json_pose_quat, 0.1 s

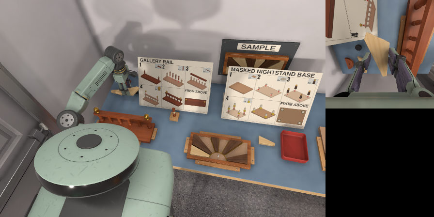R 682 160 171, 0 0 -100, -100 7 0, 46. Base. Camera -42 -269 1047, 56 19 -81, 17 -98 -12
{"arm": {"position": [0.682, 0.160, 0.171], "rotation": [0.001, -0.681, 0.732, -0.002], "gripper": 0.046}, "base": [0.000, 0.000, 0.000]}

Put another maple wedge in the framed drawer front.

{"arm": {"position": [0.674, 0.094, 0.175], "rotation": [-0.003, -0.694, 0.720, -0.004], "gripper": 0.037}}
